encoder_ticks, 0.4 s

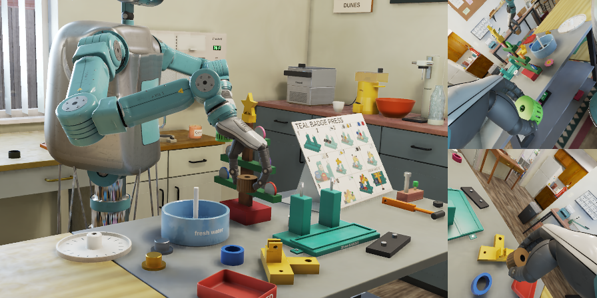R joints 17 61 2 104 44 -78 34, 480 -501 193, 0 0 -100, 92 -39 0, 37, tips 15 19 124, 21 71 125, 4 71 125. L joints 65 62 -71 141 63 -61 20, 340 136 193, 0 0 -100, -53 85 0, 50, tips 15 -14 124, 21 -78 125, 4 -78 125. Torso joints 344. Base. Camera 580 -1690 488, -13 97 -19, 99 14 3
2240,2745,2069,3235,2547,1155,2431,37,15,19,124,21,71,125,4,71,125,2793,2755,1242,3652,2766,1357,2280,50,15,-14,124,21,-78,125,4,-78,125,344,0,0,2048

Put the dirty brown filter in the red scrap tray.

2220,2746,2083,3202,2555,1189,2404,22,16,31,122,20,62,123,4,66,124,2794,2754,1242,3653,2765,1356,2281,35,16,-30,122,21,-68,124,4,-73,124,344,0,0,2047
